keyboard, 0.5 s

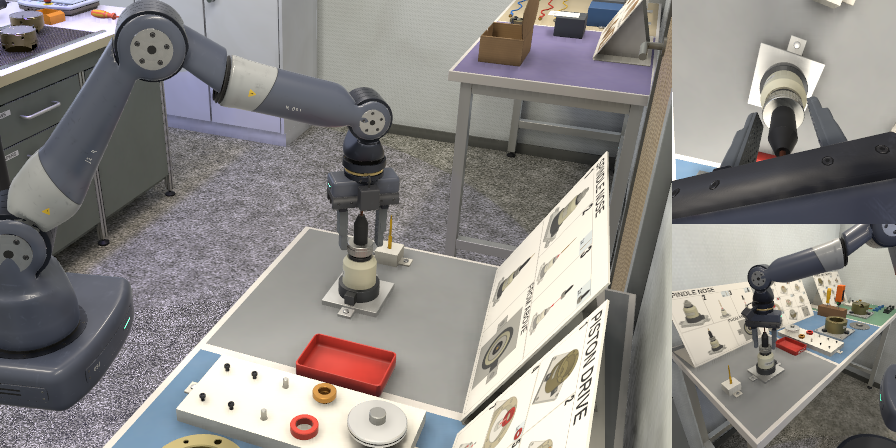R 51 629 1110, -1 100 0, 97 1 22, 51. Camera 1593, 1 48 88, 100 -1 0

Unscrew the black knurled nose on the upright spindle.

> e56
